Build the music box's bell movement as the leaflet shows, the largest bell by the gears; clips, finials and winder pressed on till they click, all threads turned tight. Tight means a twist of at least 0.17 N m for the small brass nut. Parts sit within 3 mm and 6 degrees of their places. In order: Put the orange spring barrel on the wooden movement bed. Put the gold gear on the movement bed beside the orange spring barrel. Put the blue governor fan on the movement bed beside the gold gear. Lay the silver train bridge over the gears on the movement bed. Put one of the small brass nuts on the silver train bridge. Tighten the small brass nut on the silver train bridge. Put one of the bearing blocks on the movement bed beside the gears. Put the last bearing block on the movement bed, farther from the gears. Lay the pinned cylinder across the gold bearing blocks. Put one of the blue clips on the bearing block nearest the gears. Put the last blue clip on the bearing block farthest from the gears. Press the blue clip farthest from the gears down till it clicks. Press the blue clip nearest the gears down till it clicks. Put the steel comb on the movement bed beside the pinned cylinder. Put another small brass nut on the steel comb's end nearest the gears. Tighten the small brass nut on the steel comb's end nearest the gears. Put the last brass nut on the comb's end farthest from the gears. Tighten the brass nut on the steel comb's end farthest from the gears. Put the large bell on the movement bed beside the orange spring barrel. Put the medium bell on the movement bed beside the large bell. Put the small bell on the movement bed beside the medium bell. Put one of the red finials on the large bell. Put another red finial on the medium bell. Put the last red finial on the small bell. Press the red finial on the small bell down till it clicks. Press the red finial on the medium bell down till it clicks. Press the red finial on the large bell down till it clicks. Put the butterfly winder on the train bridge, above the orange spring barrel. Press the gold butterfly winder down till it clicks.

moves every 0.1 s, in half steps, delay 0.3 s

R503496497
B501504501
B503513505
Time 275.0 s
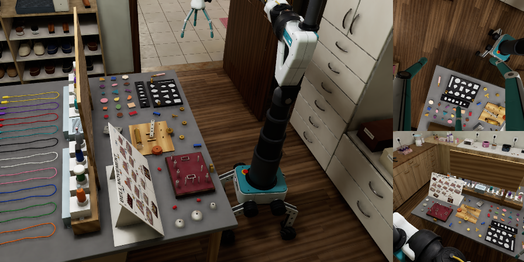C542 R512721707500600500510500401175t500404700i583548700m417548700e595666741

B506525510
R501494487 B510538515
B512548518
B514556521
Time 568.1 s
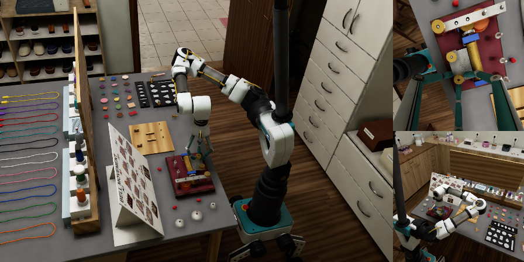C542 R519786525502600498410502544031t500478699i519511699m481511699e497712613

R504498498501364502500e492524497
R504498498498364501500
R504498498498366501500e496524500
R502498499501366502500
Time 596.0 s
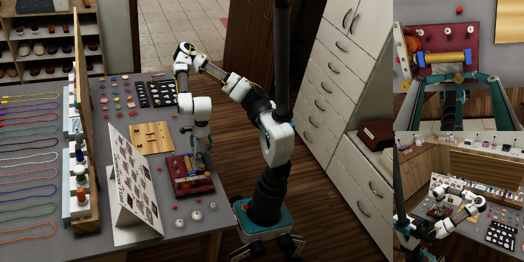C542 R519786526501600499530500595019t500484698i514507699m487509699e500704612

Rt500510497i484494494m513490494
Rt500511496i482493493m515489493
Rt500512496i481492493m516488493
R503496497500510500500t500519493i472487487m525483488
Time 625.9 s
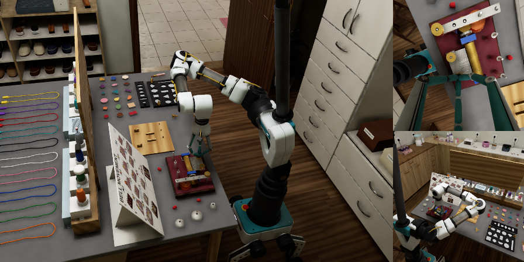C542 R519783525500600500417501556001t500492697i505503696m494503696e496714610

hold
Rt500495501i505503501m495503501
Rt500491500i508505500m492505500
Rt500491500i508505500m491505500
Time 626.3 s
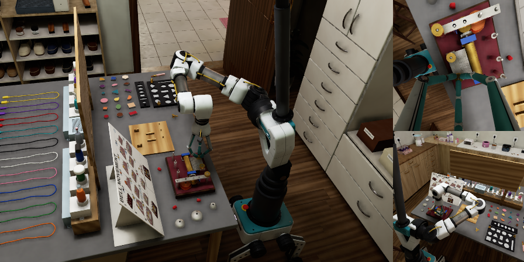C542 R519783525500600500417501556009t500488699i509505699m491505699e496714610

Rm492504500
Rm497502500
hold
Rm501500500
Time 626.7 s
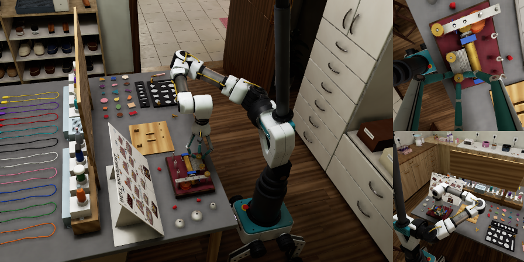C542 R519783525500600500417501556031t500478700i519511699m481511700e496714610

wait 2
R503504501
R503510501
R503516501
R502516499
R504512498
hold
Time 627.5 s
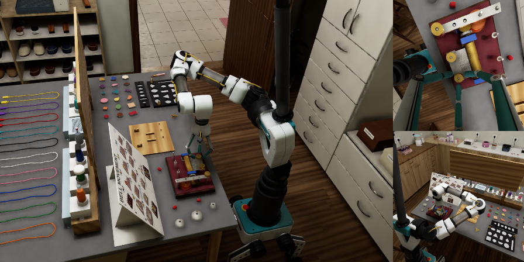C542 R519784525500600500417501556034t500477700i520511700m480512700e496715611

R504500498501500502500
hold
hold
hold
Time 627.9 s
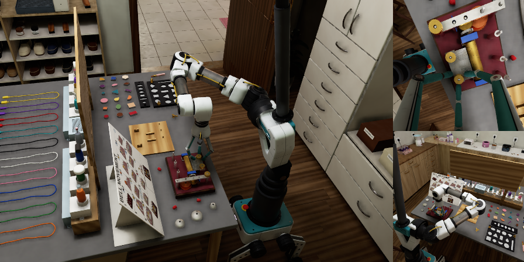C542 R519787525501600500417501556034t500477700i520511700m480512700e495716611

Rt500505500i496498500m505497500
hold
Rt500505500i496498500m505497500
Rt500505500i496497500m505497500
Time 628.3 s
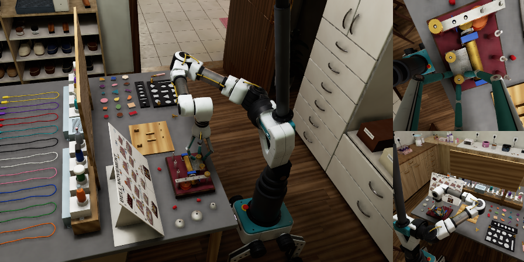C542 R519787525500600500417500556033t500477700i520511700m480512700e495716610

Rt500505500i496497500
Rt500502499i497498499m504497498
Rt500510496i486492494m515491494
Rt500515494i480489491m521488491
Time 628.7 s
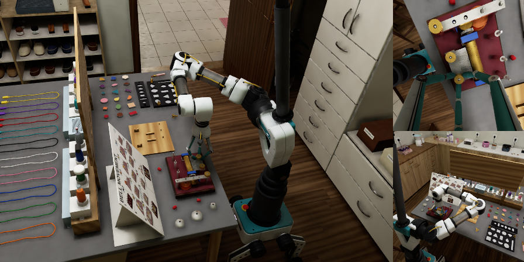C542 R519787525500600500417500556022t500484700i516509700m485509700e495716610

Rm521489491
Rt500516494i478489491m524487490
Rt500516494i477489490m525487489
Rt500517494i476488490m526486489
Rm527486488
Ri475488490
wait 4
R502496499500514500500
R502496499500524500500i475489490
R502496499500524500500
Ri474491490
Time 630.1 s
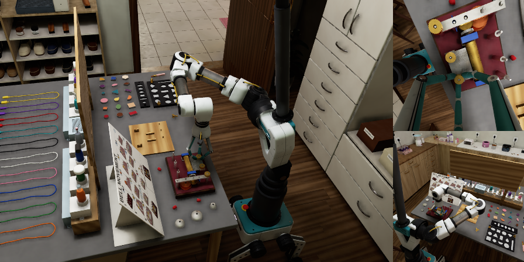C542 R519787525500600500417500556018t500486698i514507699m486508699e495716610

hold
Rt500518493i471492488m527483487
Rt500521492i468490486m530481485
Rt500523491i464488484m533479483
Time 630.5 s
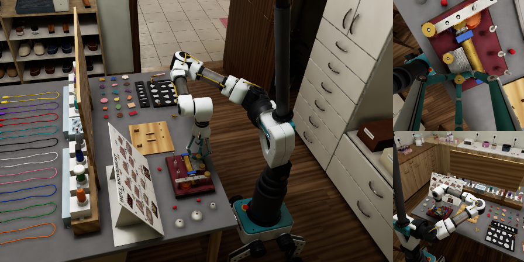C542 R519787525500600500424500565018t500486698i515506699m487509699e495716610

R502496499500506500500t500522491i468486485m531480484
R502496499500520500500t500524491i466485484m533479483
R502496499500524500500t500525489i464484482m535478481
R502496499500518500500
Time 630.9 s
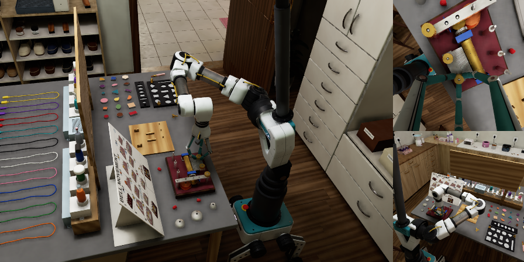C542 R519787525500600500425500566017t500486698i514508699m487509699e496716610

hold
Rt500524490i462486482m533476481
hold
hold
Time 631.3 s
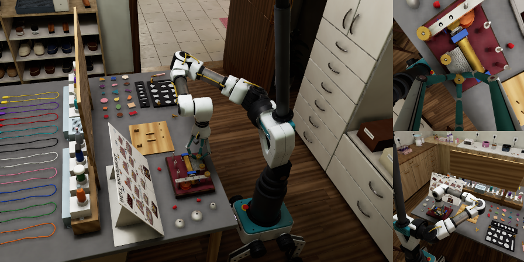C542 R519787525500600500432500573017t500487698i514507699m488510699e496715611

R501496497500514500500
R501496497500526500500i462487482m532475481
R501496497500524500500e505492507
hold
Ri461489482m531473482
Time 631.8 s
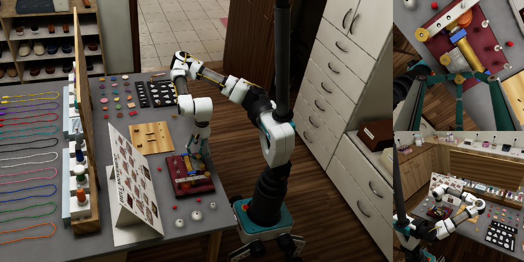C542 R519787525500600500434500575017t500487698i514507699m488510699e496715611

hold
Ri460490482m530471482
hold
R502496499501504502500
R502496499501508502500t500524491i460491482m530470481
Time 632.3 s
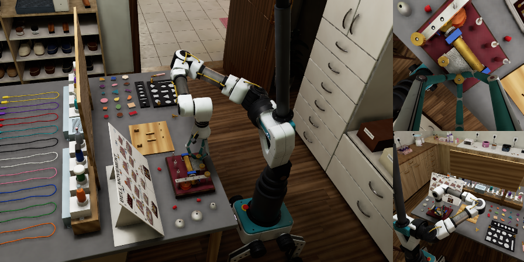C542 R519787525500600500442500581017t500487698i515506699m488510699e496714611

R502496499500508500500
hold
Ri459492481m529469481
hold
hold
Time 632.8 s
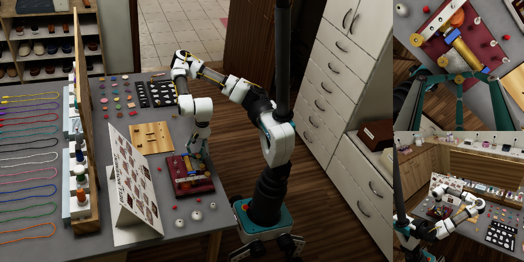C542 R519787525500600500444500583017t500487698i515506699m488510699e496714610

Rt500512496i480494493m516485492
Rt500501500i500499500m501500500
Rt500499500i501500500m500501500
Rt500499500i501501500m499501500
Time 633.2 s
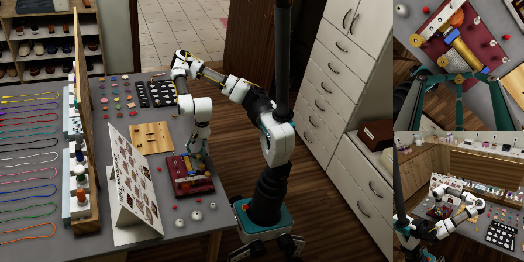C542 R519787525500600500444500583017t500486698i514507699m488509699e496714611

R501498497t500499500i501501500m498500500
Rt500498500i502502500m498500500
Rt500497500m497501500
hold
Ri501501500m497501500
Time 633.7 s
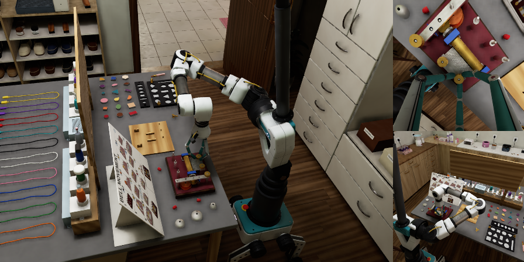C542 R519786525500600500445500583022t500484699i517507699m486512699e496714611

Rt500498500i501502500m498499500
R504492498t500498501m498499500
R504484498t500498501
R502476499i500501500m499499500
R502474499t500499500
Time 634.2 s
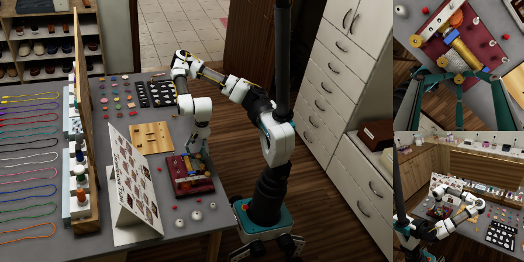C542 R519787525500600500445500583028t500481699i519509699m483513700e496714611

R502478499
hold
hold
hold
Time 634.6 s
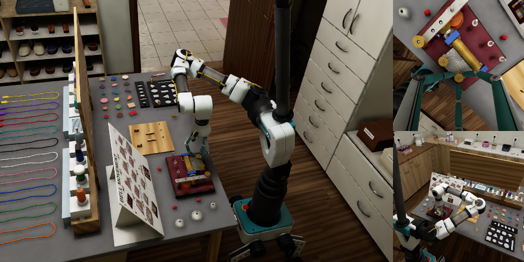C542 R519784525500600500445500583031t500478700i519511699m481511700e497712611

hold
R503494481501514502500t500494500i505503500m495503500
R502490464501532502500t500489500i510506500m490506500
R502484438500554500500t500487500i511507500m488507500
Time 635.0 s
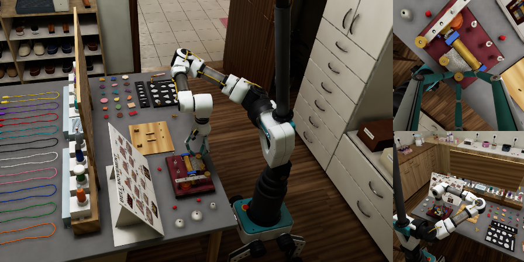C542 R519782525500600500445500583031t500478699i519511699m481511700e497712611

R501480421500570500500e489466429
R501476410500580500500e493456418
R500476404500584500500
R500480404500586500500
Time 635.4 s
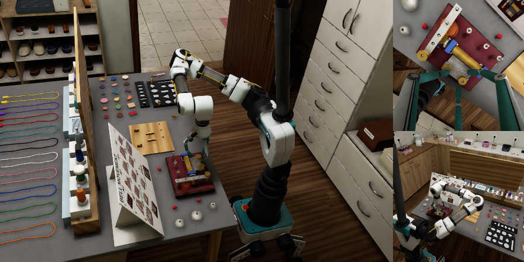C542 R519781520500600500459500591052t500467700i528516699m472516700e495710605

R500484404499588503500
R500490404499588503500
R502496403499588503500
R500504404498586501500e511478415
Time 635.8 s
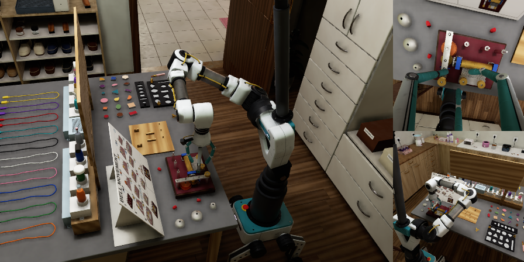C542 R518777503501600501513499599060t500464699i531518699m468518700e494702589

R500512404498586501500e514480416
R500518404498586501500
R500526404500588500500
R500532404500588500500
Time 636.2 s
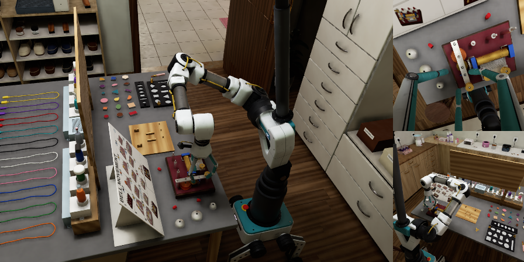C542 R518777488500600501556499583060t500464699i531518699m468518700e496697573

R503534405498586501500
R501538406499584503500
R500542413499580503500
R500546435498558501500
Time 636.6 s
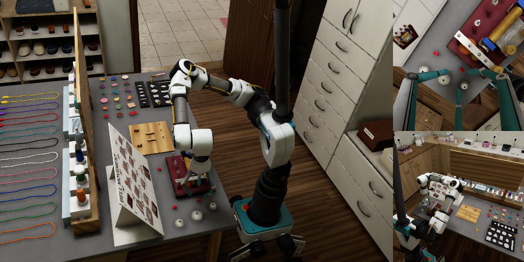C542 R518781472501600501590499544060t500464699i531518699m468518700e499695557

R501546462498534501500
R503532486498514501500
hold
hold
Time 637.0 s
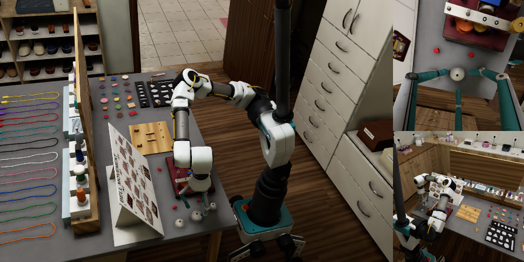C542 R518789456501600501600499496060t500464699i531518699m468518700e503697542

hold
hold
R502516499
R502532499
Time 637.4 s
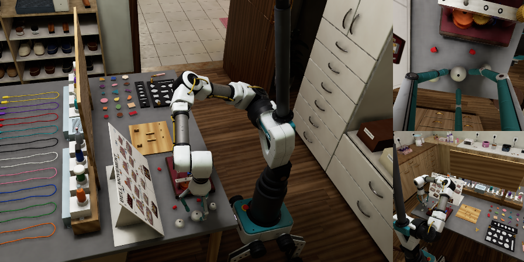C542 R518793455500600500600500492060t500464699i531518699m468518700e503699540

R503542501
R502536499
R502522499
R502510499
hold
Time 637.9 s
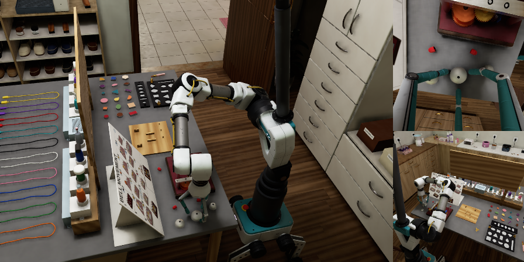C542 R518796455500600500600500492060t500464699i531518699m468518700e502701539

hold
hold
Rt500505500i496497500m505497500
hold
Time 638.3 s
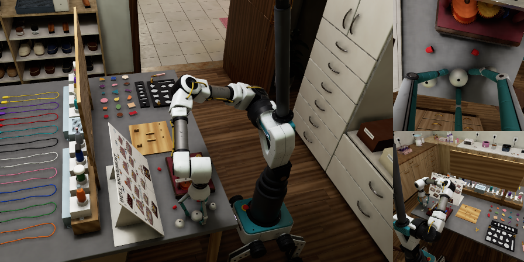C542 R518800455500600500600500492060t500464699i531518699m468518700e502702539

Rt500505500
Rt500505500i496498500m505497500
Rt500505500i496498500m505497500
Rt500501500i496498500m505497500
Rt500504499i495497499m505497498
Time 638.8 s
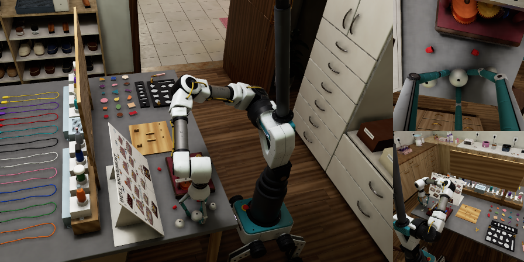C542 R518800455500600500600500492050t500468700i527516699m473516700e502702539

R504500498t500507498i491494498m509495497
Rt500508498
hold
R502500499m508495498
R502502499
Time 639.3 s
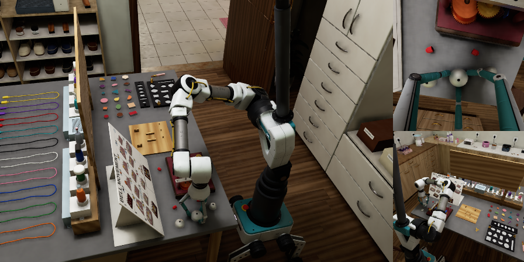C542 R518800455500600500600500492046t500471699i526515700m475515699e502702539

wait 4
R502496499
R502492499
R502484499
R503476501t500506499m507494498
R501454506500506500500
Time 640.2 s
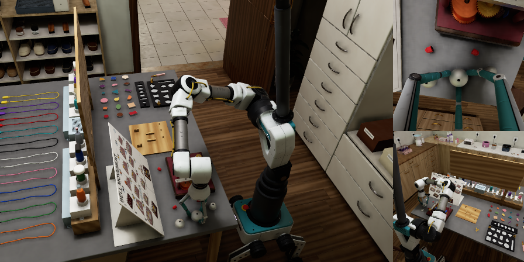C542 R518800455501600500600500492045t500471699i526515700m475515699e502702539

R494436516500516500500i491496498
R480422541500538500500
R469420570500562500500
R461426586500578500500
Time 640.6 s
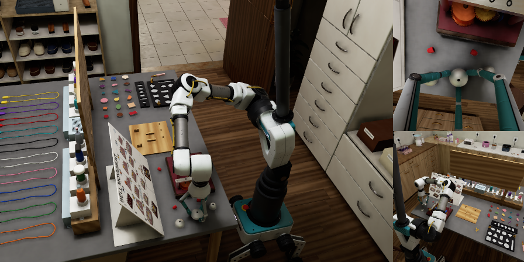C542 R518798455500600500600500492046t500471699i526515700m475515699e502700540

R458434594500586500500
R458448594502586499500
R458462594502586499500i492494497m508496498
R458482594502586499500e511468587
